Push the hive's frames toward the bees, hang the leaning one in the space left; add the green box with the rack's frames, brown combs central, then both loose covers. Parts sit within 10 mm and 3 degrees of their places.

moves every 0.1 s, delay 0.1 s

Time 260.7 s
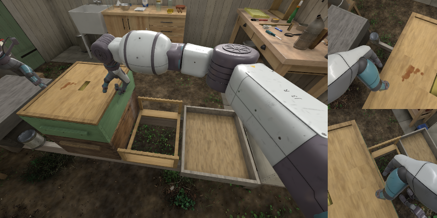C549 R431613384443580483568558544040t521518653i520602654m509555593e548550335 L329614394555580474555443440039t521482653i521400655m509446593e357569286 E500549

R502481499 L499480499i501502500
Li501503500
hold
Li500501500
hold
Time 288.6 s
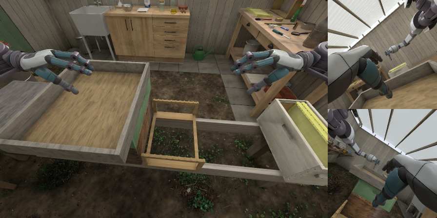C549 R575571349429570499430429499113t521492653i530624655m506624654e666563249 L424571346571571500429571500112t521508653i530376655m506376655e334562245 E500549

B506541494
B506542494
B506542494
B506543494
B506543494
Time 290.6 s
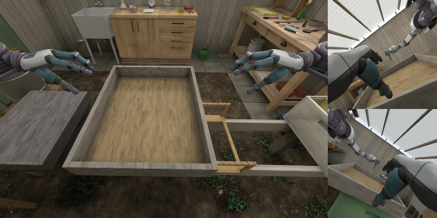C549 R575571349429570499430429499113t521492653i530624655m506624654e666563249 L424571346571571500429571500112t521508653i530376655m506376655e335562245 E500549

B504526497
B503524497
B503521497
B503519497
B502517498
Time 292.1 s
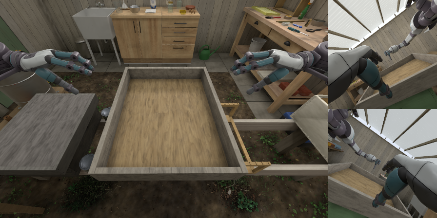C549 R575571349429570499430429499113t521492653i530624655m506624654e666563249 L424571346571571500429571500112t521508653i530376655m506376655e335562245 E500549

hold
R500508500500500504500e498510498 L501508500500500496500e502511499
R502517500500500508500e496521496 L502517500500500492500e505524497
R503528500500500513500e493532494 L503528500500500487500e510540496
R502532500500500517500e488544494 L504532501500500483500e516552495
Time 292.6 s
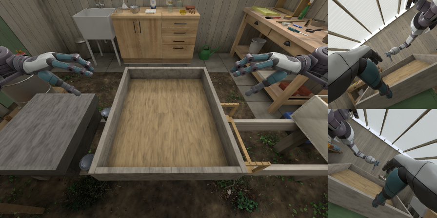C548 R576574349425567500433425499113t521492653i530624655m506624654e666567248 L425574346574567500433574500112t521508653i530376655m506376655e336567245 E500549

R501537500499500519500e480559494 L505538500500500481500e523564495
R501539500499500519500e471570494 L505539500500500480500e531572495
R502539500500500520500e464573494 L505539500500501480500e540576495
R502539499500499520500e459571495 L506539500500501480500e548576496
R502540499500499520500e454567497 L507540500500500480500e555574496
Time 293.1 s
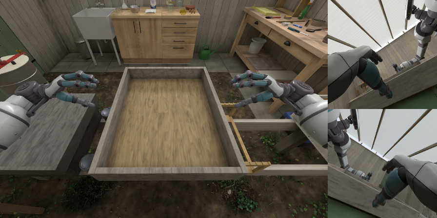C549 R576590349408540500460408499113t521492653i530624655m506624654e655596245 L427591346592540501460592501112t521508653i530376655m506376655e348598241 E500549

R500539500500500519500e450562498 L508539499499500481500e560568497
R494534500500500518500e450554499 L511534499499501482500e560558499
R488528499499499517500e453546501 L515527500500501484500e556547502
R486519500500499513500e461534502 L516519501500501487500e545534502
R487512500500500509500e471523501 L514513501500500491500e533523502
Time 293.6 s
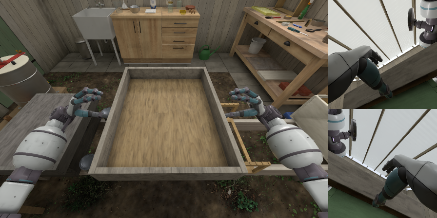C549 R575607348400508500492400500113t521492653i530624655m506624654e631625243 L432607346600508501492600500112t521508653i530376655m506376655e377630240 E500549

R492505500 L508505500e518511501
L504502499500500499500e507504500
R500499500500499500500 Le500500501
hold
hold
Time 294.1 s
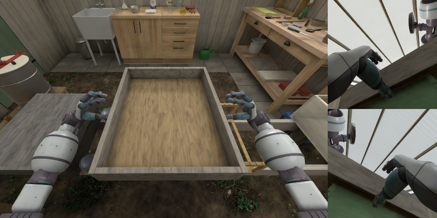C548 R571610348400500500500400500113t521492653i530624655m506624654e624631244 L435610346600500501500600500112t521508653i530376655m506376655e386637241 E500549

R490500500t500502500i500499500m500498500e489508499 L508500501i500501500m500502500e511507501
R482500500t500505500i500495500m500495500e478516499 L516500500t500496500i500504500m500505500e523513501
R478500500t500508500i500492500m500491500e472519499 L520501500t500493500i500507500m500508500e530517501
R483499501t500509500i500490500m500490500e474517500 L517500500t500490500i500509500m500510500e529515502
R487500500t500510500i500490500m500489500e478513500 L513500500t500490500i500510500m500511500e524511502
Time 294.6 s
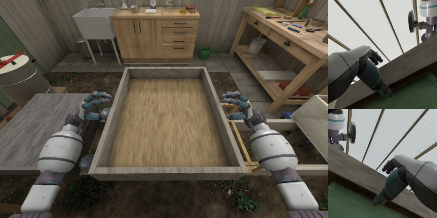C549 R566610348400500499500400500102t521497653i530619655m506619654e617636243 L440610346600500501500600500103t521504654i530381655m506381655e393641241 E500549

R491500500t500511500i500490500m500489500e483510500 L509500500t500490500i500510500m500511500e518508502
R494500500t500511500i500490500m500489500e487507500 L506500500t500491500i500510500m500511500e514506502
Rt500499500i500501500m499500500e488507500 L504501500t500496500i500503500m500499500e512505502
R498501500t501513500i500493500m500496500e488506500 Lt501489500i499506500m500504499
R498501500500500500500t502528498i500483499m500491499e488506501 L502501500t501474499i499515500m500509499
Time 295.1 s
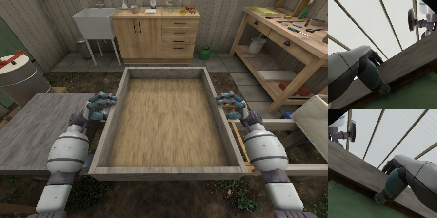C548 R562610348400500499500400500082t521506653i530608655m506608655e608641244 L445610346600500501500600500082t521494654i530392655m506392655e402645242 E500549

Rt502539495i499474498m500486498e489505501 Lt502462496i499525498m500515498
Rm500486498e489505502
R499500501t502540494i500473497m500483498e489505502 Lt503462494i500526497m500517497
R499499501t503540494i500473497m501483498e489505502 L501499500
R499498501e489504502 L501498500m501516498e506502502
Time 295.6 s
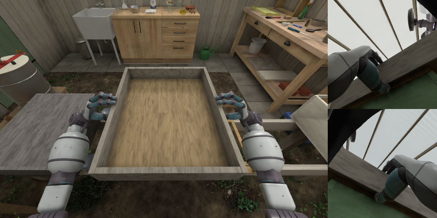C549 R562610348400500499500400500079t521509653i530608655m505608654e602643244 L445610346600500501500600500079t521491654i530393655m505392654e403645241 E500549

R499496500e489504502 L501496500e511503503
R499494500 L501494500e512504503
R499492500 L501493500e510503503
R498490500i499477498m500487498 L501490499i499521498m500512498
R498488499 L502488499
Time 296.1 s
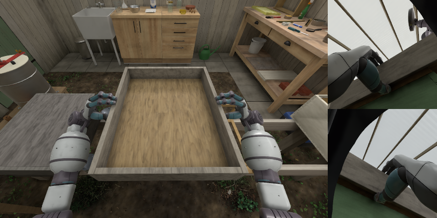C549 R561609348400500499500400500079t521505653i530604654m506605654e599645244 L445609346600501501499600500079t521495653i530397654m506396654e407646242 E500549

R498486498 L502487499
R497486498 L502487498
L503490498
R498493499
L503496499
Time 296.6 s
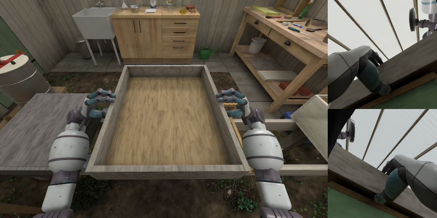C549 R561605348400501499499400500079t521504653i530603655m506604654e599644245 L445605346600501501499600500079t521496653i530397654m506397654e407646242 E500549

hold
R497494498 L502495497
R497492494499500501500e495503496 L502493493499501499500
R497488488498500501500e492506490 L502489488498501499500
R497483482496500501500e488508484 L503484482496500499500
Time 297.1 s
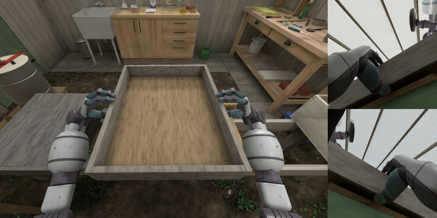C549 R561604347400500499500400502079t521504653i530603655m506604654e599645244 L445604344600501501499600499079t521496653i530398654m506397654e406646241 E500549

R497479476495500501500e493508478 L503479477495500499500
R497474471493500501500 L503474471492500499500
R497470466490500501500 L503470467490500499500
R498463462487500501500 L503464463488500498500
R497459460485500501500 L503460461486501498500t503456495i500518498m500509499e499502459
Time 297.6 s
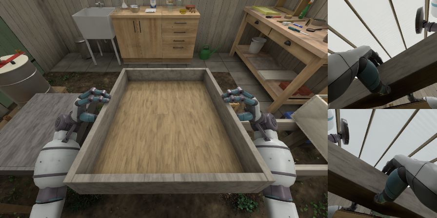C549 R561594334400501500499401515079t520504653i530603655m506604654e599647231 L445594332600501501499599485079t520497653i530398654m506397654e403647228 E500549

R497456463484500502500e510497458 L503457463483501499500e496499461
R497456468482500502500e505498464 L503456468482500499500e486493463
R497458476481500501500 L503458477481500499500e474487468
R496459483481500501500 L503460484481501498500e468483476
R497462492481500502500 L503462493481501498500t506456495
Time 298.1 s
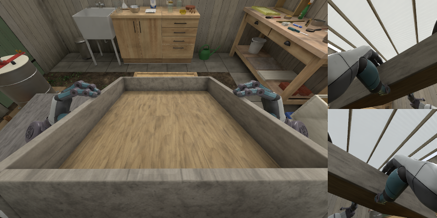C549 R562575320400501500499411545079t519504653i529602655m506604654e606645211 L445575318600501501499590455079t518496653i530398654m506397654e396645209 E500549

R497466500481500502500 L504466501481500499500
R497469510481501501500t507545494i500481498m500490498 L503469510481500499500
R497472517481501501500 L503472517481500499500
R497475525481501501500t509545494 L503475526481500499500t509456496
R497477531481500501500e550459520 L503477532481500500500e460467526
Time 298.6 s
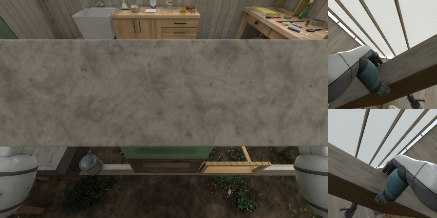C549 R562560324400500500500430571079t516505653i529603655m505605654e625633207 L445560323600500500499570429079t517496653i530398654m506396654e375632206 E500549

R497477537481501501500e553451527 L503477537481499500500t511456496
R497477541480501500500t511545495 L503477540481499500500
R497479543480501500500e543448535 L503478542480499500500
R497481543481501500500e534450537 L503480544480499500500t512456495
R497485544481501500500t512545494e532446537 L503484544480499500500t507457495i500520498m501512498
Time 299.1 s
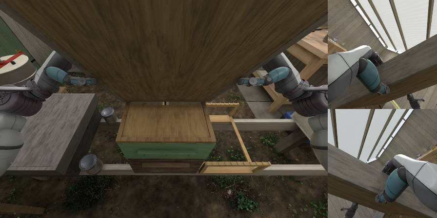C549 R561551345400500499499457590079t517505653i530603655m505605654e649610222 L445551343600500499499543410079t517496653i530397654m506396654e354611222 E500549

R497488545480501500500e531441537 L503488545480499500500e476450539
R498492546479502500500e521451538 L503491546480499500500e488465540
R498496547479502500500e510467539 L502495546481499500500e497476541
R498499548480501499500t512545494i499478498m500487499e500480541 L502497547481499500500e501481541
R498500548479501499500e494487543 L503499547480499501500e503479541
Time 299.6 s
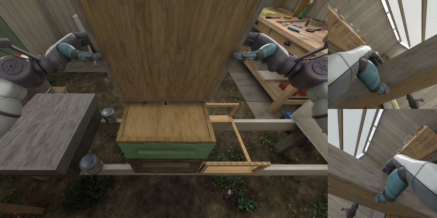C549 R561547369400499499499488599079t518506653i530605655m506606654e658591242 L445548367600499499499511401079t517495653i530396655m506395654e344591242 E500549

R498500548479501499500 L503498548480499501500e503474542
R498498547479501499500 L503496547480499501500
R498497546479501499500 L503496545481499501500
R498501546479501499500 L503500545481499501500
R498506547479501499500t512543494m499485498 L503504546481499500500
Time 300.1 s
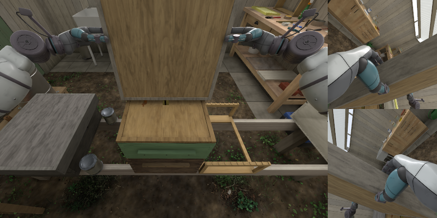C549 R561547393400499499499521598079t519507653i530605655m506607654e653584264 L445548392600500499499477403079t517494653i530396654m506394654e348582263 E500549

R498509548479501500500 L503507547480500500500
R498513546478501499500 L503511546480500501500
R499516544478501499500 L503514544480500501500t505460495i499524497m499515498e522484540
R499518541478501499500 L503517540481500501500
R499520538478501499500i497475497e476481538 L503518537480500501500
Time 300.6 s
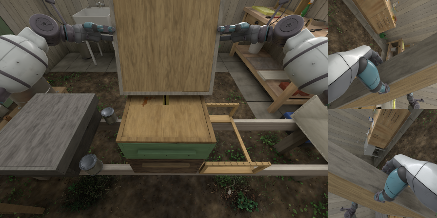C549 R561553416400499499499552585079t523508653i531606655m506607654e643578285 L445554415600499499499446416079t519493653i530395654m506393654e358575284 E500549

R499517533479501499500e478479534 L503516532481500500500
R498512525480501499500t506540494i499473497 L503511525482499500500t503460495i501525498m502515498
R498513513480501499500t501540494i501473498m502484498 L502512513483499500500
R498515502480501499500 L502512502483500500500
R498518491480501500500 L502517491482500500500
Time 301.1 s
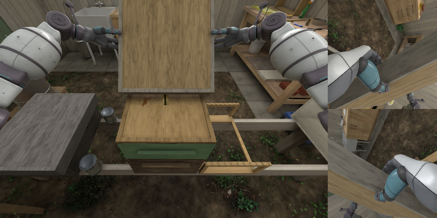C549 R561565430400499499499579562079t519510653i529608655m504609655e631571300 L445566428600500500500421439079t518490653i529392654m506391654e370570298 E500549

R498523481481501500500 L503522481482500500500
R498526470481501500500 L503525470482500500500
R498526461482500500500t508538494i499472497m501481497 L503525461482501499500e483504482
R498524454483500500500 L502524454483501499500t508463495m500519498
R497523451485499500500e523504473 L502523451485501499500
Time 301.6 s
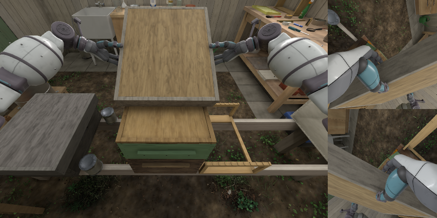C549 R561581418400499500499594533079t518511653i530609655m505611655e634573296 L445581417600500500500405468079t517489653i530391654m506389654e367571295 E500549

R497521449487499500500 L502522449487501500500
R497521449488499500500 L503520449488501499500
R497519450489499500500 L503518450489501499500
R497516451490499500500 L503516452490501499500e480500472
R497512456492499500500 L503513456492501499500e482498474
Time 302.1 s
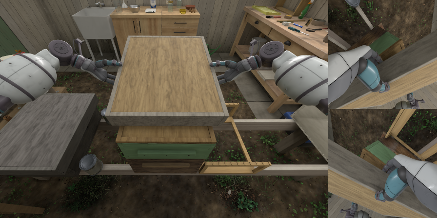C549 R561594395400499500499599511079t522512653i530610655m505611655e646576281 L445595393600501500501401490079t521489653i530390654m506389654e355574281 E500549

R497510461493500500500t505536494i499469497 L503510461494501499500e485498478
R497507468495500500500 L503507468495501500500e489499482
R497505474496499500500 L503505475496501500500t502465495i499529498e492498487
R497500482497499500500 L503502482497501499500e494498491
R497500487 L503500487
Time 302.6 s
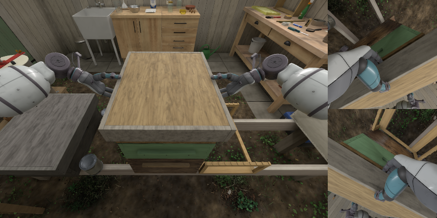C549 R561601379400500500500600501079t523512653i530610655m505611654e654576269 L446602377600501500501400500079t522488654i529390654m506390654e348574270 E500549

R497497492 L503496493
R497494496
hold
L503494498
Lt500465495
R496495498t501536494 L503496498
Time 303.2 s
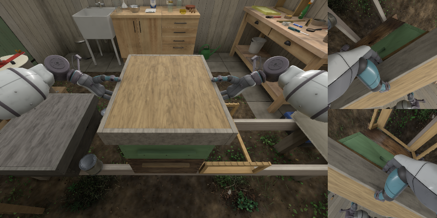C549 R561602376400500500500600500079t524512653i530610655m505611654e655575267 L446603375600501499501400501079t522488654i529390654m505389654e347573267 E500549

R496497496501500500500 L502498498502500499500
R496500495502500500500 L502502497503500499500
R496502495503500500500 L502504497
R497506496 L503508497502500499500
R497510498 L503511498
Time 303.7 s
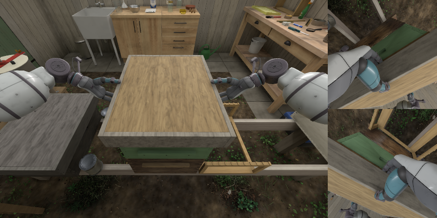C549 R561605375400500500500600502079t523512653i530610655m505611654e656576266 L445606374600500499500400500079t521488653i529390654m505389654e347574266 E500549

R497516499e498503501 L503516499t500465495i500530498
R497519499500500500500 L503519499
R497522498 L503521499
R497522499 L503521498
R497519499 L503518498
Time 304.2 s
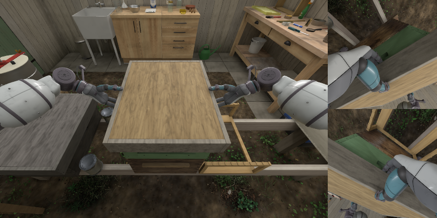C549 R561616375400501500501600502079t522512653i530610655m505611654e655579265 L445617374600500499500400499079t520488653i529390655m506389654e348579266 E500549

R497515499 L503514499
R497511498 L503510499
R497507498 L503507499
R497503499 L503503499
R497501499 L503501499
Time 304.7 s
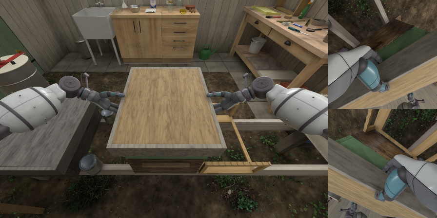C549 R561626375400500500500600502079t523512653i530610655m505611654e653583265 L445627374600500499500400499079t521488653i529390655m505389654e350583266 E500549

R497502499 L503502499
R497503499 L503503500
Rt502539494i499472497m501483498 Lt499462494i501526498m501516498
hold
hold
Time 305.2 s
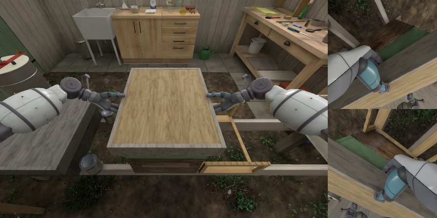C548 R561627376400500500500600502079t524509653i530607654m505607654e652584266 L445628375600499499499400499079t521492654i529393655m505393654e350584267 E500549

R497500500t500521499i500487500m500493499 L502502500t499480499i500512500m500507499
R498499500t500501500i500501500m500501500 L502501500t500499500i499500500m499500500
R498500500t500499500 Lt500500501i500499500m500499500
R499500500i500501500 L501501500t500499500
Rm500501500 L500500499t500499500i500499500m500499500
R502499500t500501500i500501500 L498499500t500499500i500498500m500498500
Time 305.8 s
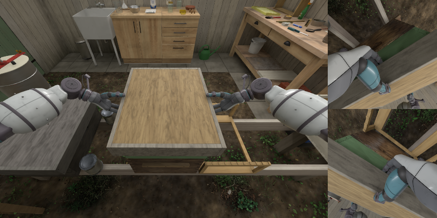C549 R560627376400500500500600502083t523506653i530609654m505609654e652584266 L446628375600499499499400499083t521496654i529392655m505392654e350584267 E500549

R503499500t500497500i500505500m500505500 L497499500t500503500i500495500m500494500
R504499500t499492500i500509500m500508500 L496500500t500507500i500491500m500491500
R506500500t499490500i500510500m501510500 L494500500t500510500i500489500m500490500
R509500500t499491500i500509500m501510500 L491499500t500509500i500490500m500490500e497495499
R514499500t499494500i500507500m500508500 L486499500e496494498
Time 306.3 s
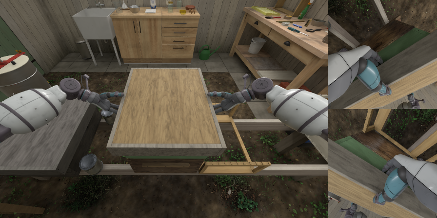C549 R562627376400500500500600502099t523498653i530618655m505617654e653584266 L444628374600499499499400498100t521503653i529382655m505383654e350584266 E500549

R517499499i500503500m500504500 L482499500
R521499499i500499500m500501500 L478500500
R526499499m500499500 L474499499t500499500
R532495495 L469495494
R535491488e514483483 L465491488
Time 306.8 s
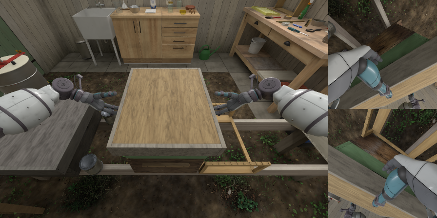C549 R571627376400500500500600502111t521492653i530623655m506624654e655582263 L435628374600499499499400498111t521508653i530376655m505377654e348581264 E500549

R534483478 L466484478
R530478471 L471479471
R524479469 L476478470
R520481473 L479481474500501500500
R516486480 L484486481
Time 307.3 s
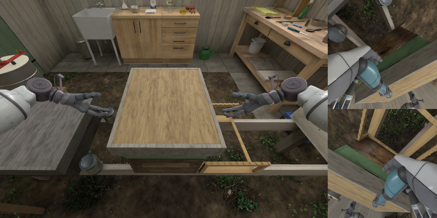C548 R587619365400501501501600503111t521492653i530623655m506624654e663571251 L419620364600499500499400498110t521507653i530376655m505376654e339572252 E500549

R511490487 L489490487
R506495494 L494495493
R502498498
hold
hold
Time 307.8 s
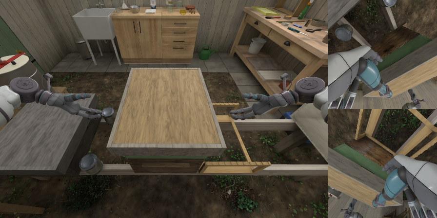C549 R592614358400501500501600503111t521492653i530623655m506624654e667565245 L414616357600500499500400498110t521507653i530376655m505376654e336567245 E500549

hold
hold
hold
hold
hold
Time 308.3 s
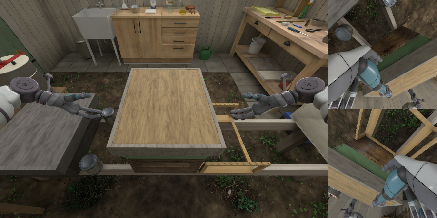C549 R592614358400500500500600502111t521492653i530623655m506624654e667566245 L414616357600499499499400498110t521507653i530376655m505376654e336567245 E500549

hold
hold
hold
hold
hold
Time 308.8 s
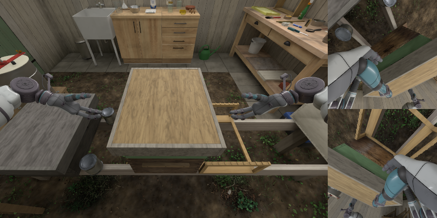C549 R592614358400500500500600502111t521492653i530623655m506624654e667566245 L414616357600499499499400498110t521507653i530376655m505376654e336567245 E500549

done
